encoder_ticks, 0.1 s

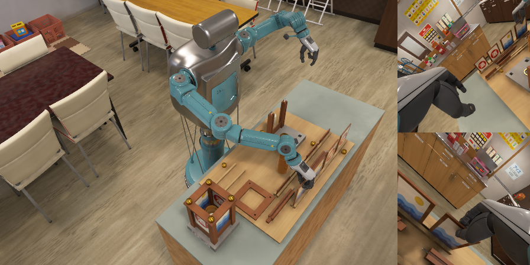R joints 84 13 -77 40 56 -54 32, 722 -172 944, 0 -1 -100, 100 0 0, 0, tips 16 39 124, 23 53 126, 4 54 125. L joints 78 86 -41 129 84 -87 42, 401 360 1154, -1 -1 -100, -100 0 1, 20, tips 15 -22 124, 15 -71 125, 6 -43 74. Torso joints 322. Base. Camera 973 -955 2101, -52 45 -73, 73 68 -10
3005,2198,1168,2502,2680,1431,2417,0,16,39,124,23,53,126,4,54,125,2935,3026,1578,3516,2999,1060,2527,20,15,-22,124,15,-71,125,6,-43,74,322,0,0,2048

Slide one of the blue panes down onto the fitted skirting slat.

3027,2209,1178,2527,2684,1397,2417,0,18,57,117,20,41,121,4,48,122,2935,3026,1578,3516,2999,1060,2527,20,15,-22,124,15,-71,125,6,-43,74,322,0,0,2048
